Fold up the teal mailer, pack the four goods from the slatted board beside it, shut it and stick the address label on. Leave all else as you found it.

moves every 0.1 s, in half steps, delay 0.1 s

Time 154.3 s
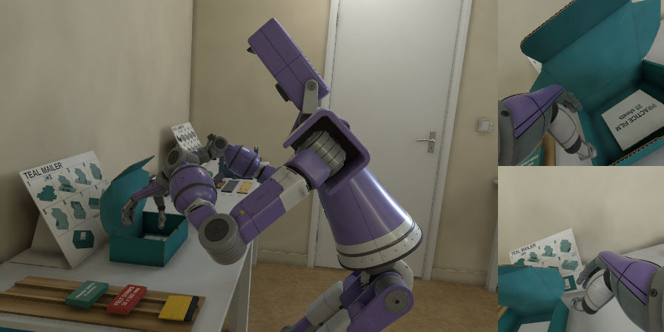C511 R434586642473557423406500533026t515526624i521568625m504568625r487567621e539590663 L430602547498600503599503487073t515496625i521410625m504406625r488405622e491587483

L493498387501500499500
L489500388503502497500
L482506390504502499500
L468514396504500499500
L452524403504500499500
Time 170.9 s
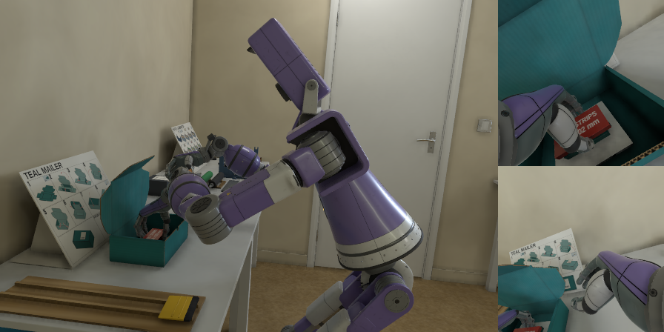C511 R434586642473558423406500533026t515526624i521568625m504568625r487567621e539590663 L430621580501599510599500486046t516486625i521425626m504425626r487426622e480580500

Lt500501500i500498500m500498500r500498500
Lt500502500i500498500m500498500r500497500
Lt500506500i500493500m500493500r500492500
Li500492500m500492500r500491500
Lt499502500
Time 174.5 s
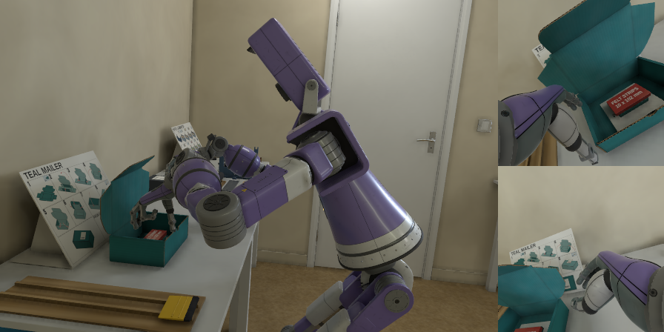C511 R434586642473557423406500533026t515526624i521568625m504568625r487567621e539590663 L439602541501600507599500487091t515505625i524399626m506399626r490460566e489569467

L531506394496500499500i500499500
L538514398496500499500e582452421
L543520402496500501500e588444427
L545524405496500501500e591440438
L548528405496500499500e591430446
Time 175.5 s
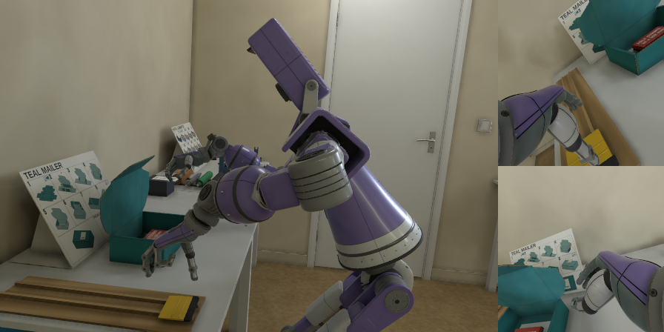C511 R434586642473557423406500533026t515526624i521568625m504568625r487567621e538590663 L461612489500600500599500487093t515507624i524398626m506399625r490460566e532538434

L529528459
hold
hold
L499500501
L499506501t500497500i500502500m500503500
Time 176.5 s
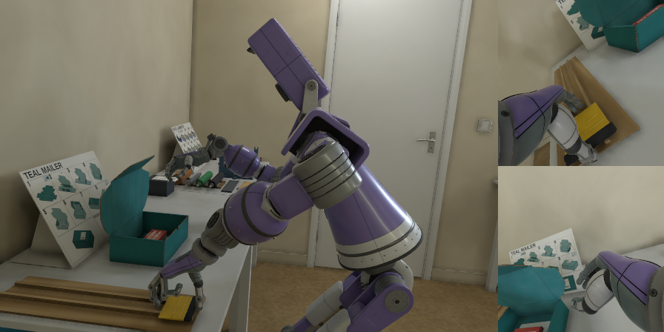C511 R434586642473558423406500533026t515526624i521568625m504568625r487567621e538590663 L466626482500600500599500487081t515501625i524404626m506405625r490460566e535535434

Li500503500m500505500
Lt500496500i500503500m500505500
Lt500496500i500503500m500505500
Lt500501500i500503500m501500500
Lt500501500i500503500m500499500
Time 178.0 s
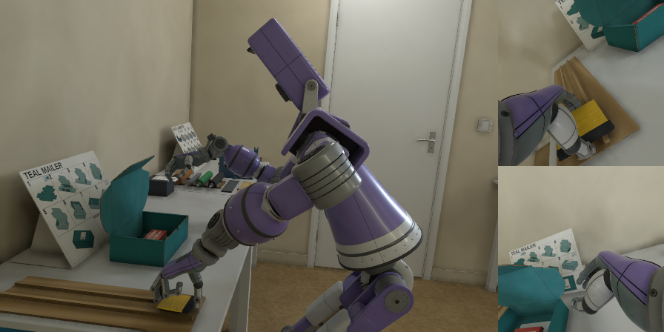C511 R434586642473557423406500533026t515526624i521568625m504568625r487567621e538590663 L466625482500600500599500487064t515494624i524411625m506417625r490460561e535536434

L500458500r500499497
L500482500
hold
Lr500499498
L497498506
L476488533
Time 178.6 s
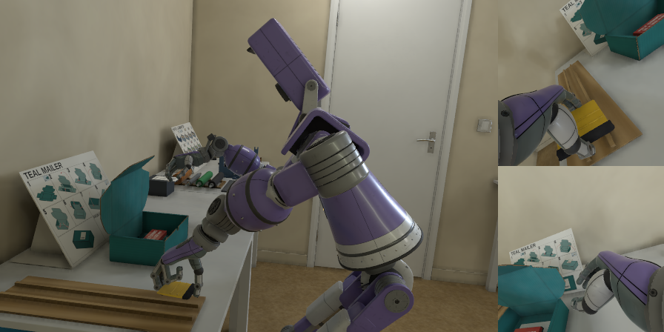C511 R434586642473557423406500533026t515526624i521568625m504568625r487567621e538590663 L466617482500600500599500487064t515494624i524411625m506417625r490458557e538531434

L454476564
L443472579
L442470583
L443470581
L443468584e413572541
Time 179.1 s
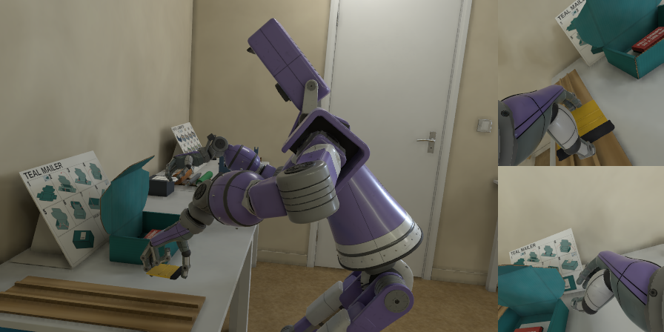C511 R434586642473558423406500533026t515526624i521568625m504568625r487567621e538590663 L455612497500600500599500487064t515493624i524411625m506417625r490458556e526546436

L446472584
L449474587
L457482592500502500500
L466488595
L474496601
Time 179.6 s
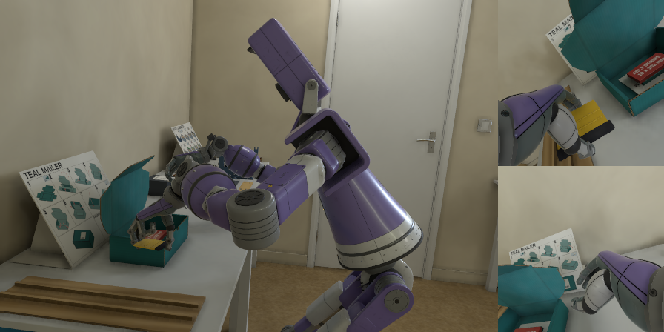C511 R434586642473558423406500533026t515526624i521568625m504568625r487567621e539590663 L442605520500600500599500487064t515493624i524411625m506417625r490458556e503563451

L480500601e430530583
L484500605e435524587
L484502602e443520590
L484502602e450518594
Re504494504 L484504602e457512595
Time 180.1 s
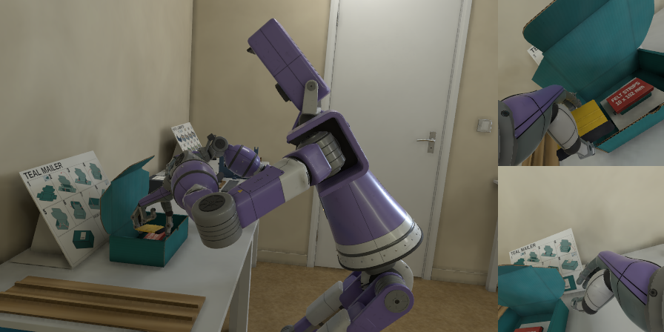C511 R434586642473558423406500533026t515526624i521568625m504568625r487567621e538590663 L437605548500600500599500486064t515493624i524411625m506417625r490458556e485571474

L486502603e463508595
L484506599e470504594
L477518592
L473532571
L478550543
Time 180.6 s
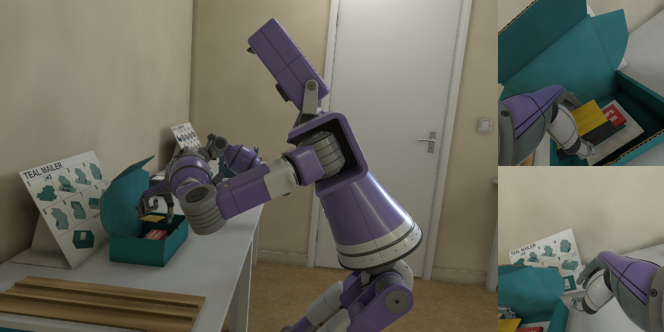C511 R434586643473558423406500533026t515526624i521568625m504568625r487567621e539590664 L433607574500600499599499486064t515493624i524411625m506417625r490458556e477574499

L490564516
L499554501t502488500r500499500
L501538499
L500518500
hold
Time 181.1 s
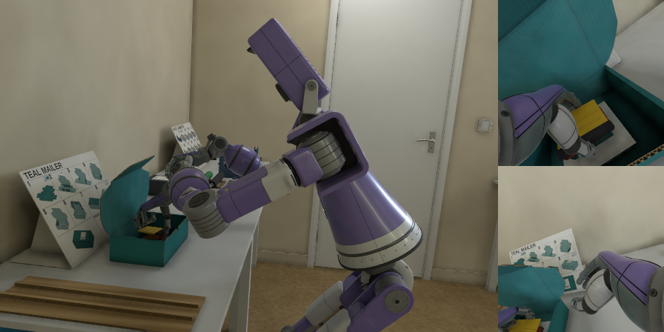C511 R434586642473558423406500533026t515526624i521568625m504568625r487567621e539590664 L430619580500600500599500486064t515493625i524411625m506417625r490457556e479579505

hold
hold
R501500499t500498500i500502500m500502500r500503500 Lt501494500i500504500m500501500
R503500497 L500498500t499500500i500501500m500501500
Rr500502500 L500488500t500501500i500499500m500499500
L501472496t500501500i500498500m500498500e491484494
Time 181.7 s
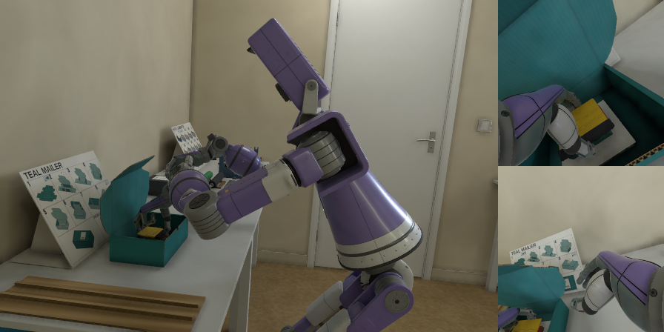C511 R435586642473557423406500533029t515525624i521569625m504569625r487570621e539590664 L430620580500600500599500486065t515494625i524411625m506417625r490457556e479579505

L510444479t500501500i500498500m500497500e488474478
L516422457503500500500t500502500i500497500m500497500e492472456
L512422436514496500500t500509500i500493500m500488500r500502504e505480426
L505438421527494498500i500493500m500488500r500501505
L499464418534494497500i500496500r500501505
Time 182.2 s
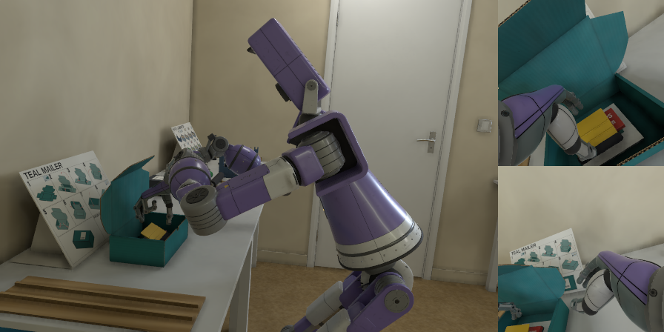C511 R435586642473557423406500533030t515524624i521569625m504569625r487570621e539590664 L432605572499600504599501487075t515499625i524406625m506411625r490458557e477574495

L495478422535494498500r500501505
R500500500 L492486422538492498500r500501505
L491486427538492498500
L491486424537492500500e565492413
L492488425537492500500e567484420
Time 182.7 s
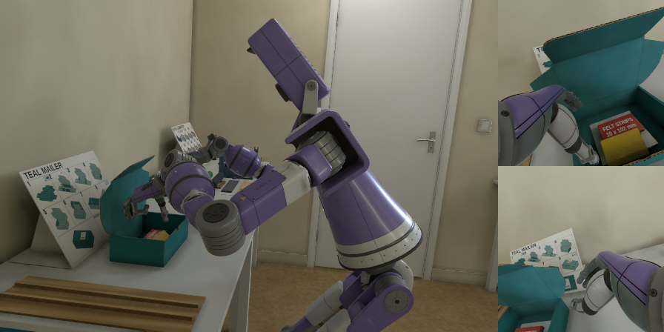C511 R435586642473557423406500533030t515524624i521569625m504569625r487570621e539590664 L430598553500593536600502494087t515504624i524402625m506402625r490459565e490575470

L492488425538492498500
L492488425540492499500
L493488427538492501500
L492490425537492500500
L492490428537494500500
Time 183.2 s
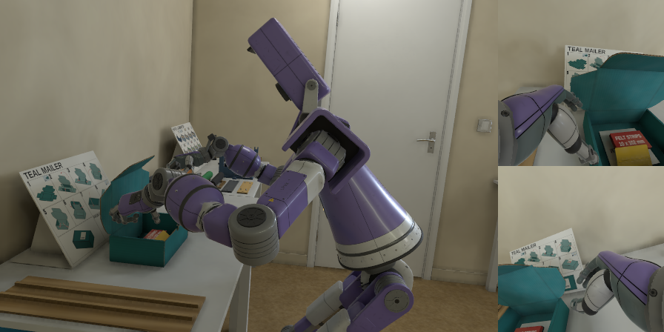C511 R435586642473557423406500533030t515524624i521569625m504569625r487570621e539590664 L428594534497575566600502502087t515504624i524402625m506402625r490459566e508570451

L491490432537494500500
L494492455523494500500
L497496483508496500500
hold
hold
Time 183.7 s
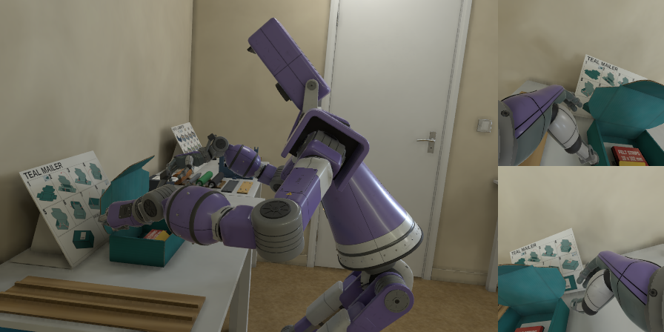C511 R435586642473557423406500533030t515524624i521569625m504569625r487570621e539590664 L426591521494558581600500507087t515504624i524402625m506402625r490459566e517565444

L501502501
Lt500501500i500499500m500499500r500501501
Lt500503500i499496500m499497500r500502514
Lt500506499i498494499m498494500r499493538
Lt500506499i498494499m498493500r498456553
Lr498439539
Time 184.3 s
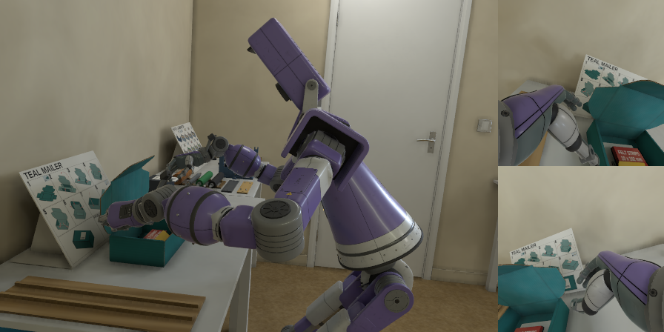C511 R435586642473557423406500533030t515524624i521569625m504569625r487570621e539590664 L426591521494558581600500508095t515508624i523398625m505399625r490462584e517565444

Li499499500r499450515
Lm500499500r500477500
Lr500488498
hold
Rt500493501i500510500m500504500r500501500 Lr500495499
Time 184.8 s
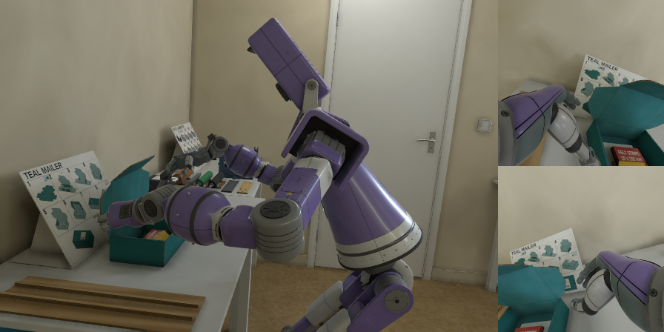C511 R435586642473558423406500533030t515524624i521569625m504569625r487570621e539590664 L426591521494558581600500508096t515512623i521394624m504394625r488398623e517565444

Rt499473501i500529498m500519500r500511501
Rt499456494i500547489m500536496r500526499
Rt500451482i500543485m500549486r500545491
Rt500466482i500530484m500541483r500547483
Rr500532485
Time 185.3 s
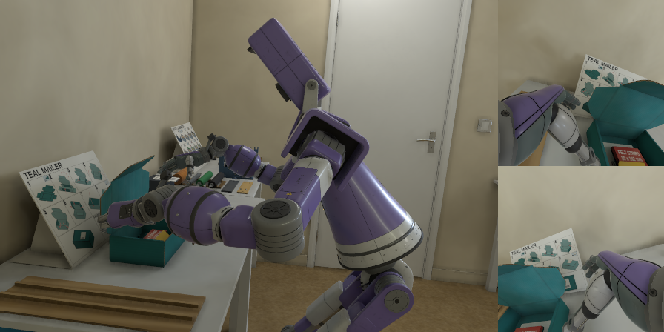C511 R435586642473558423406500533096t514481620i521615617m504607621r487598620e539590664 L426591521494558581600500508096t515512623i521394624m504394625r488393622e517565444

Rt501495495
Rt501498497r500505496
R500500497t501503503i500498502m500497503r500497503
R504504487509490506500t500510508i500492507m500491508r500490508
R510508476517478511500t500512509i500489509m500488510r500488510
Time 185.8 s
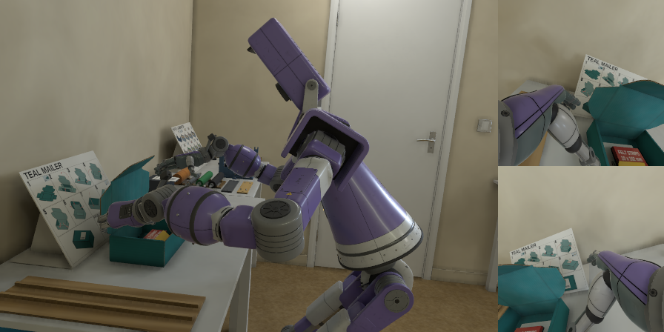C511 R435586642473557423406500533096t515464607i521629608m504630609r487630606e539590664 L426591521494558581600500508096t515512623i521394624m504394625r488393622e517565444

R511508469521472512500t500510507i500489509m500489508r500494504
R511508469523470514500t500506504i500495504r500494504
R511508469523470514500t500502502i500499500m500499500
R511508469520472514500t500496498i500497501m500498501r500497502
R511508469520472514500t500494495i500498501m500499500
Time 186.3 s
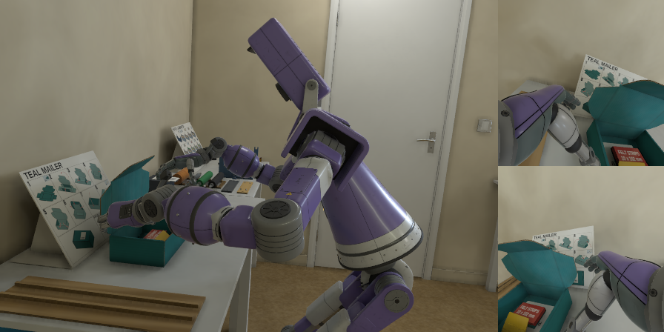C511 R438589635483569430401485508096t515478618i521617617m504616620r487617616e538589664 L426591521494558581600500508096t515512623i521394624m504394625r488393622e517565444

R512510467523470514500t500500499
R512508467523472514500t500504502i500501499
R512508467521472512500t500505503i500498501m500498501
R511508469520472514500t500499500i500500501m500501500
R512508467520470514500t500501501i500502499m500501500
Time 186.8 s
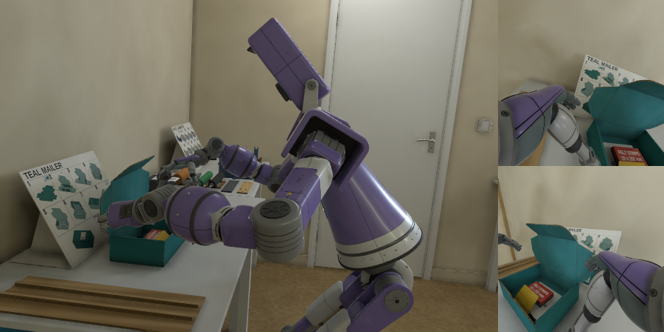C511 R441591627491581441406474479096t515478617i521615618m504615620r487616616e536589663 L426591521494558581600500508096t515512623i521394624m504394625r488393622e517565444

R511510466521470512500t500506502i500499500m500499500
R509508465521472512500t501501500i500499500m500501500
R508508460523472514500t500499499m500501500
R508510460520472514500m500501500
R505510458520472514500
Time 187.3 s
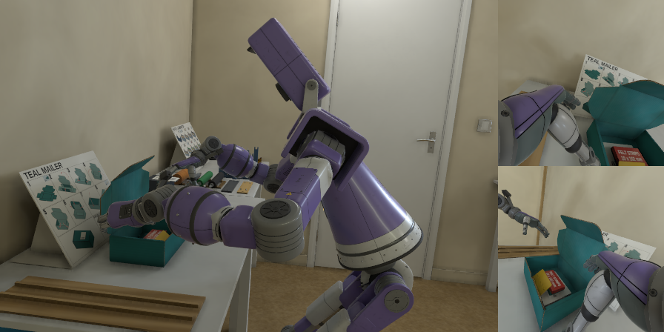C511 R444594618494590457419471450096t516480618i521614619m504616620r487616616e531588662 L426591521494558581600500508096t515512623i521394624m504394625r488393622e517565444

R505510452523472514500
R501508448523472514500
R498508445521472512500
R496510443520472514500
R496510441520472514500
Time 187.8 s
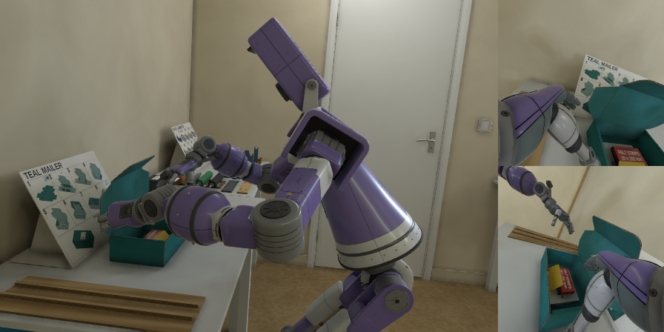C511 R444597605492596474439475425096t515479618i521614619m504616620r487616616e524587658 L426591521494558581600500508096t515512623i521394624m504394625r488393622e517565444

R496510441521470512500
R495508442523472514500
R496510443521472515500
R496510441520472514500
R498510439520472514500
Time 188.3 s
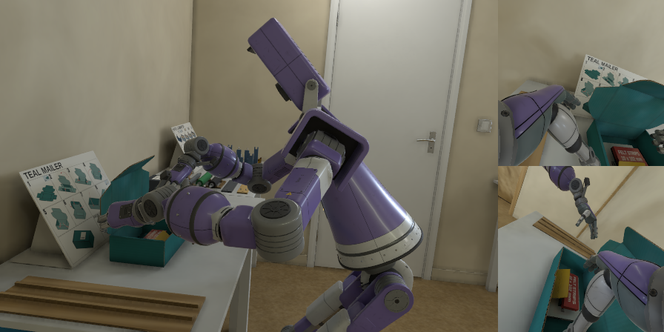C511 R442600591484598491463486408096t515479618i521614619m504616620r487616616e514586651 L426591521494558581600500508096t515512623i521394624m504394625r488393622e517565444

R498514439520472514500
R496528438517476511500
R494538441513484507500
R497530460507492504500
hold
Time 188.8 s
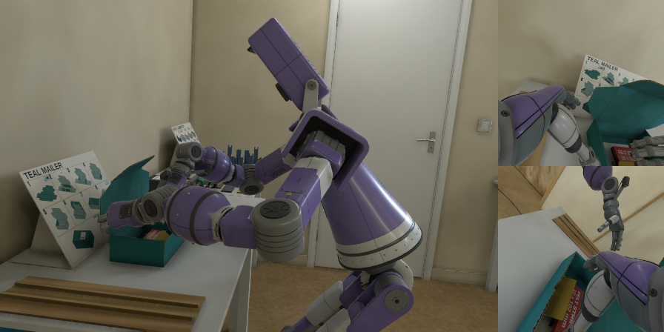C511 R441606575476597503486499401096t515479618i521614619m504616620r487616616e505586641 L426591521494558581600500508096t515512623i521394624m504394625r488393622e517565444

hold
hold
R500526500
R497550500
R497560500
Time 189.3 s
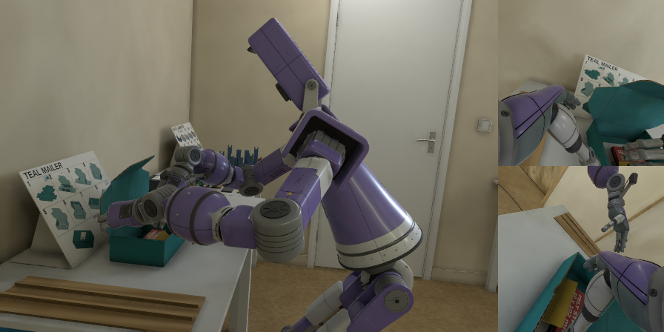C511 R440609573474597504487500401096t515479618i521614619m504616620r487616616e506587640 L426591521494558581600500508096t515512623i521394624m504394625r488393622e517565444

R496550501
R496538501
R496530501
R497528500
R497526500
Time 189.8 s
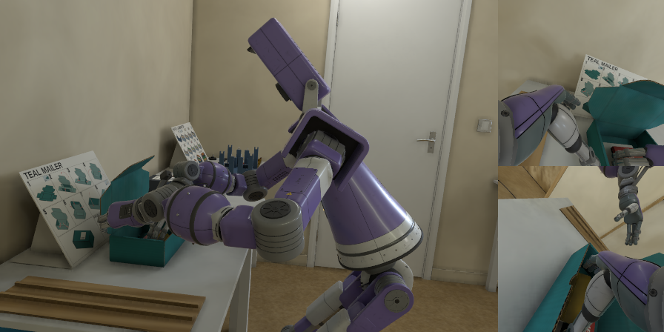C511 R439621573475597504487500401096t515479618i521614619m504616620r487616616e509591639 L426591521494558581600500508096t515512623i521394624m504394625r488393622e517565444

R497516500
hold
hold
hold
Rt500504503i500497502m500494503r500495503
Rt500510506i500491506m500488505r500489505
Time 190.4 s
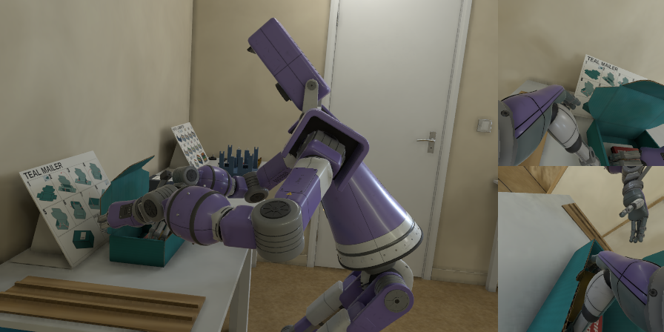C511 R439624573475597503487500401096t515479618i521614619m504615620r487616616e510592638 L426591521494558581600500508096t515512623i521394624m504394625r488393622e517565444

Ri500490506m500488505r500489505
Rt500509503i500488504m500489502r500490502
Ri500494502m500498501r500494501
Rt500505501i500499500m499500500
Rt500509503i500498501m500500501
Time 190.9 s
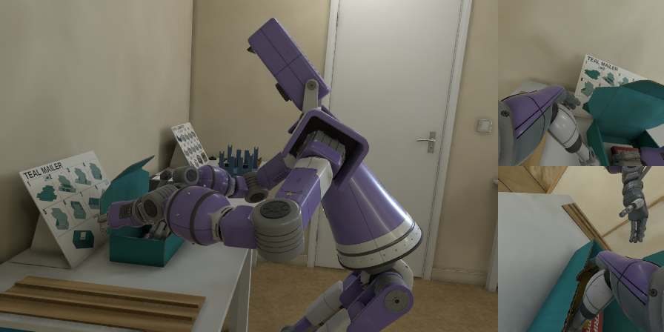C511 R439624573475597503487500401096t515488623i521605624m504602626r487601622e510592638 L426591521494558581600500508096t515512623i521394624m504394625r488393622e517565444

Rt500508502m500499500
Rt500506502i499495502
Rt500508502i499490503m500496500r500497500
Rm500495500r500496500
Rt501509503m500496500
hold
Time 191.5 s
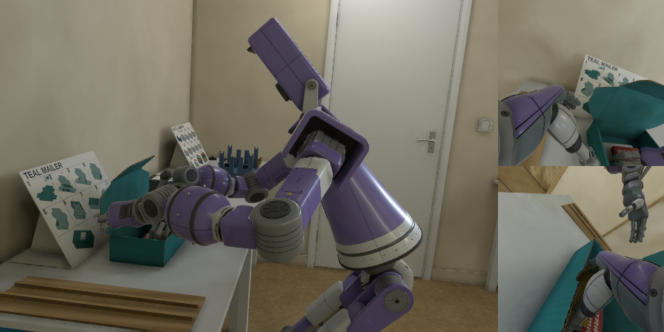C511 R439624573475597504487500401096t515489623i521605624m504600626r488598622e509592638 L426591521494558581600500508096t515512623i521394624m504394625r488393622e517565444

Rt501511503i500493502m500499500
hold
R499496501
R497488500
R494478500
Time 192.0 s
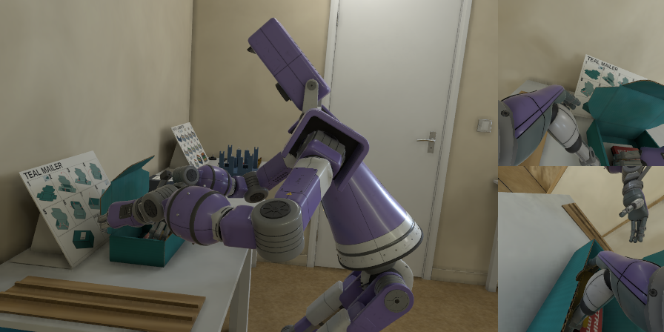C511 R439624573475597504487500401096t515489623i521606624m504599625r488596622e509592638 L426591521494558581600500508096t515512623i521394624m504394625r488393622e517565444

R492466500
R489458500
R487454502
R490464502
R494482500
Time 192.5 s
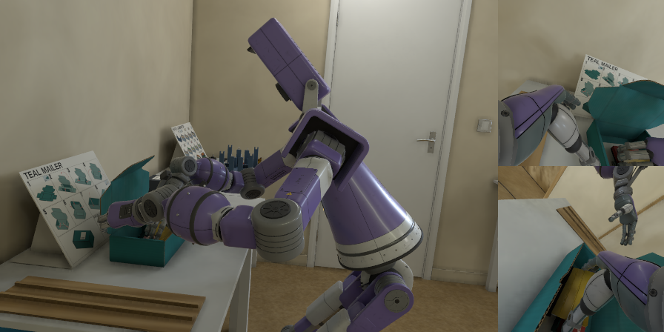C511 R437615574475597504487500401096t515490624i521606624m504599625r488596622e506588638 L426591521494558581600500508096t515512623i521394624m504394625r488393622e517565444

R500496500
hold
R500500500
R494496503
R485486507t499509502
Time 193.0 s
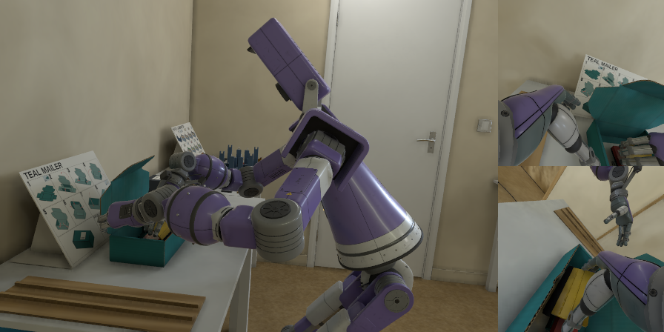C511 R436613574475597504487500401096t515490624i521606624m504599625r488596622e505587638 L426591521494558581600500508096t515512623i521394624m504394625r488393622e517565444

R472484512
R463492515
R465502516
R470508513
R480514509
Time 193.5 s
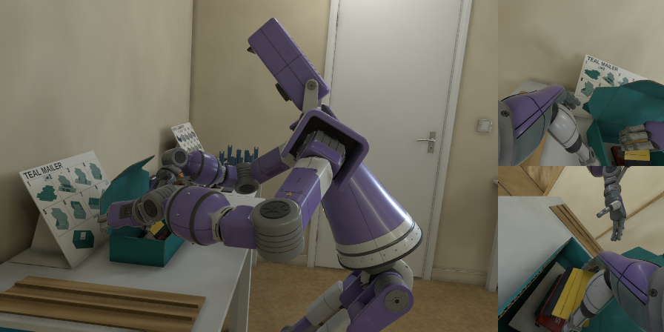C511 R428611577475597503487500401096t514490624i521606624m504599625r488596622e501584637 L426591521494558581600500508096t515512623i521394624m504394625r488393622e517565444

R489516503
R493518502t501509502i499492502
R496518499
R497516500
R500516500
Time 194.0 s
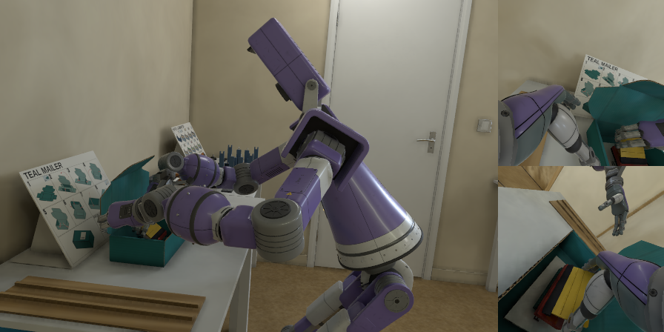C511 R426615578475597503487500401096t514490623i521605624m504599625r487596622e500584635 L426591521494558581600500508096t515512623i521394624m504394625r488393622e517565444

R501514501
hold
Rt503509502i499493502m501498500
hold
hold
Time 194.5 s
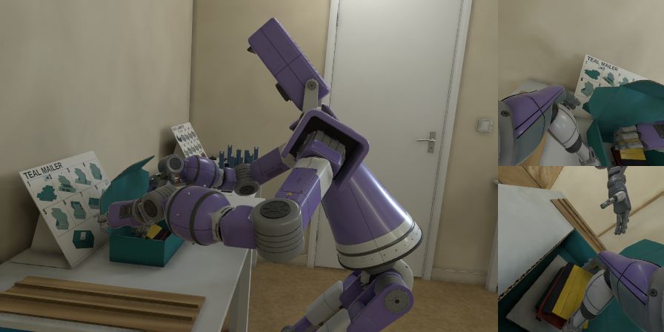C511 R426617578475597504487500401096t515489623i521605624m504600626r487597622e501585635 L426591521494558581600500508096t515512623i521394624m504394625r488393622e517565444

hold
R500502500
Rt500508502i499494502m500498500
Rt500503501i500497501m500499500
Rt500499500i500499500m500501500
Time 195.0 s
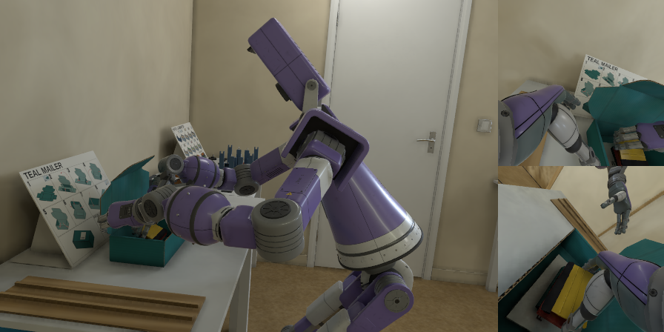C511 R426617578475597504487500401096t516489623i521606624m504600626r487597622e501585635 L426591521494558581600500508096t515512623i521394624m504394625r488393622e517565444

Ri500501499r500501500
Rt501499500i500502499m500502500r500502500
Rt500499500i500503498m500503500r500503500
Rt500497499i500504498m500504500r500505500
Rt500491495i500510494m500511496r500515496
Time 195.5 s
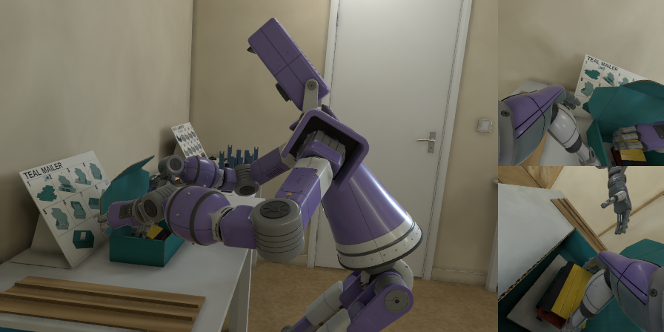C511 R426617578475597504487500401096t516486623i521608622m504603626r487599622e501585635 L426591521494558581600500508096t515512623i521394624m504394625r488393622e517565444

Rt499490494i500511493m500512494r500515495
Rt499494496i500507495r500511495
Ri500502499m500504498
Rt501500500i500498502
Ri500496503
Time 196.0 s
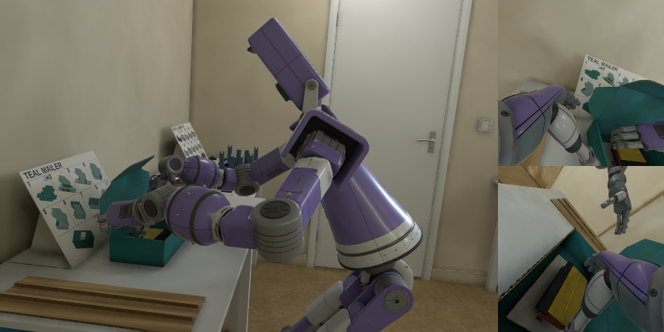C511 R426617578475597503487500401096t515477618i521618616m504615620r487615616e501585635 L426591521494558581600500508096t515512623i521394624m504394625r488393622e517565444

Rt500501500
hold
R501492499
R503480500
R508464500
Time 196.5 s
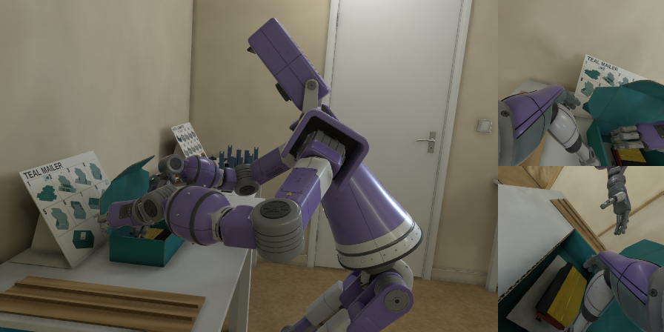C511 R426616578475597503487500401096t515478618i521615619m504616620r487616616e501585635 L426591521494558581600500508096t515512623i521394624m504394625r488393622e517565444

R517452500
R535438498
R552428501
R545444502
R521476501
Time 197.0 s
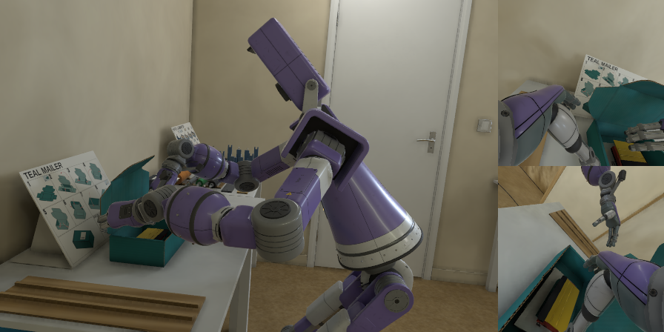C511 R434601578474596504487500401096t515478618i521615619m504616620r487616616e501582640 L426591521494558581600500508096t515512623i521394624m504394625r488393622e517565444

hold
hold
R505496521491510494500m500499501 L493496496t500495501i500501500m500501500r500501500
R509492545483522489500t500506503i500494503m500493504r501494504 L487492490t500489501i500506501m500507500r500507500
R509492556477528486500t500511506i500489506m500487505r501489505 L486490489t500485501i500511501m500512500r500512500
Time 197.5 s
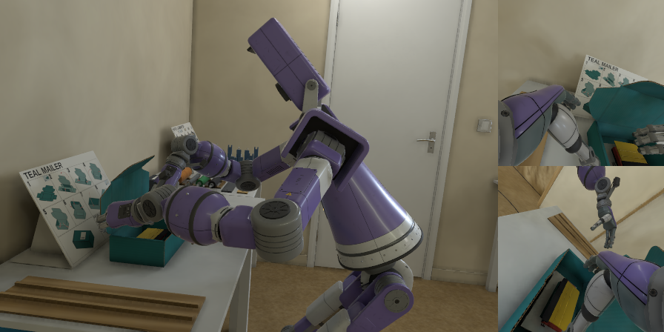C511 R437599581477597501482497402096t515479618i521614619m504615621r487615616e503582642 L425591521494558581600500508096t515509624i521396625m504395625r488394622e517565444

R511494555477528486500m500487504r500489504 L484490487t500487500i500514501m500512500r500512500
R511494555480528486500t500511504i500490504m500489502r500489502 L484490487t500488500i500512500m500512500r500512500
R509492554480528486500t500512502i500491502m500489501r500490501 L484492487t500487500i500511500m500512500r500512500
R511492555479528485500t500509501i500490501m500489500r500487500 L484492487t500486500i500511500m500512500r500512500
R511492555477528486500i500489500m500489500r500488500 L483492489t500488500i500512500m500512500r500512500
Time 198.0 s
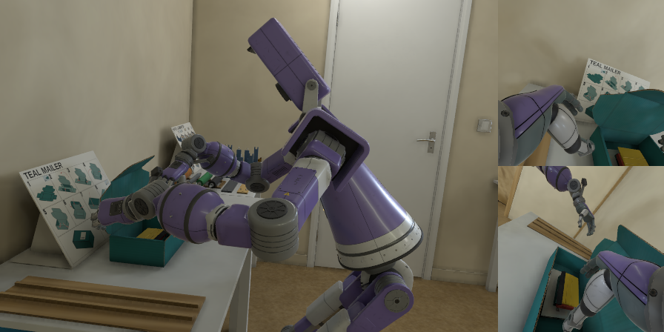C511 R440597595487598486456481412085t515496625i521598626m504595626r488597622e513585651 L421588518494558581600500507057t515487624i521415626m504415625r488415622e515565445

R509492556477530486500t500506499i500491499m500489499r500488500 L482492493t500498500i500511500m500512500r500511500
R511494555479530485500t500510500i500491500m500488500r500488500 L483494497t500498500i500505500m500505500r500505500
R512494554480528486500t500511500i500489500m500488500r500488500 L482494502t500502500m499500500r500504500
R511494555480528486500t500512500i500488500m500489500r500489500 L480496503500500497500t500495499i500503499m500500499
R506492551479528488500t500511500i500489500m500495500r500495500 L479496505t500499500i500502500m500503500
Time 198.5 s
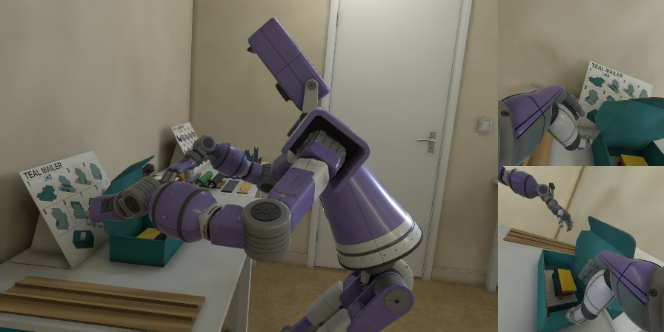C511 R443595609493595469432473432054t515509625i521580626m504576626r488577621e524587659 L416587517494558581600500507039t515480624i521427626m504425625r488427622e512567447

R503492548477528486500t500510500i500494500m500497500r500496500 L479496505t500499500m500501500
R499494544480528486500t500502500m500498500 L480496503t500495500i500503500m500502500
R496494541479528485500t501515497i500490498m500494499 L480496503t500499500i500501500m500501500
R493494538480528486500t500503500i500499500m500499500 L480496506i500499500
R492492537479528488500t500509498i500495499m500498499 L480498506
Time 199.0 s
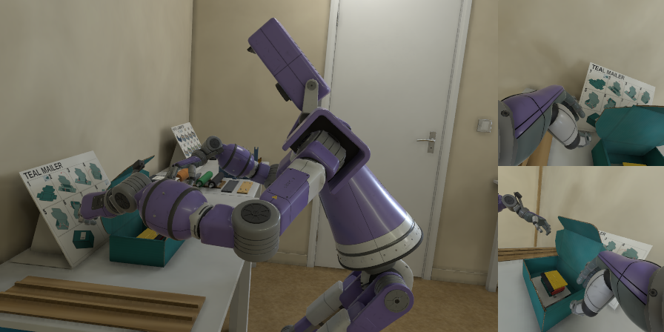C511 R444593620494587451414471458028t516525623i521567625m504569625r488572621e533588663 L411585518495558581600499507032t515476624i521430625m504428625r488428622e507568451

R491492535479528488500t499496501i500504501m500503500 L482498507i500499500
R489492534477528486500 L482496507499500499500
R488492533480528486500 L480496509
R486492531480528486500 L480496509
R486494531480528486500 L482498510
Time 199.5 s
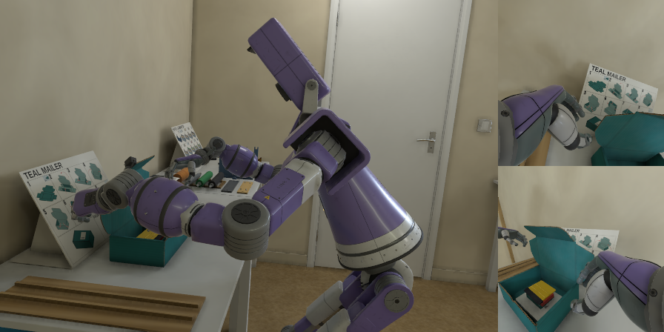C511 R441590629490577437404477488033t515523624i521571626m504572625r488572621e537589664 L406585520495558581600498507034t515477624i521429625m504429625r488428622e502569455

R486494531479528488500 L483498509
R486492531479528488500 L483498509501500499500
R485492530479528488500 L486498509
R481492529479528485500 L492500511
R473490527479528485500 L496500513
